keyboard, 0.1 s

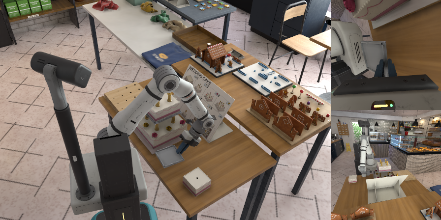R 83 1250 1094, -57 77 -28, 70 63 33, 11. Base. Camera 1330, 0 66 75, 100 -1 0

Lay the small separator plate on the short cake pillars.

> a2 r21 w1 e4 x11
